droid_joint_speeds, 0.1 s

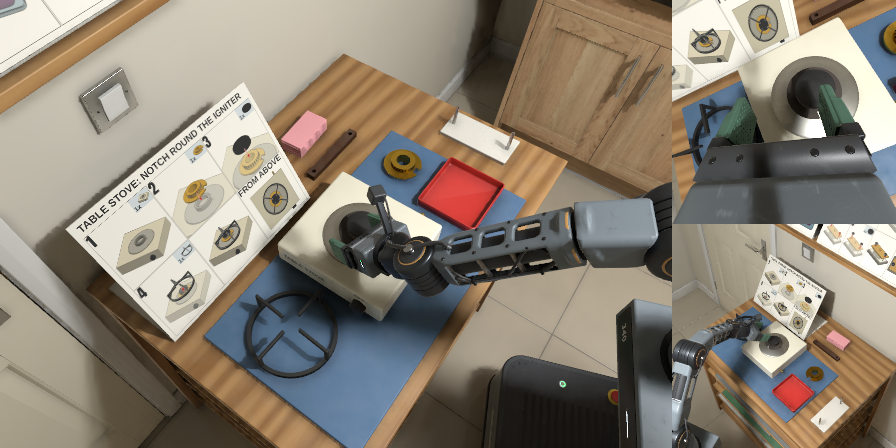R joints -5 42 86 -82 34 -72, 703 -49 1014, 65 -49 -57, -61 -80 -1, 78. Torso joints 525. Camera 609 446 1825, 14 -53 -84, -97 -26 0

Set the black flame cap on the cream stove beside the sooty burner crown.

[0.24, -0.04, 0.08, -0.05, -0.18, -0.04, 0.17, 0.000]
